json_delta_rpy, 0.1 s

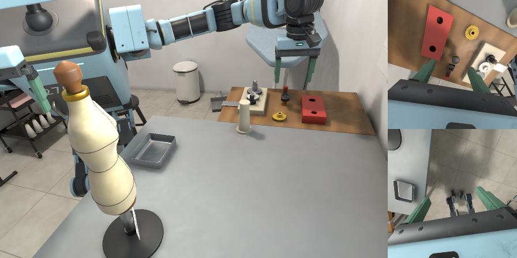R 499 3 192, 0 0 -100, 0 -100 0, 110. L 377 698 94, -1 0 -100, -35 -94 0, 78. Base. Camera 1005 301 410, -82 11 -56, 19 98 -10

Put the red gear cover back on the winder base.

{"base": {"forward": -8.9, "left": 14.4, "turn_left": -1.5}}
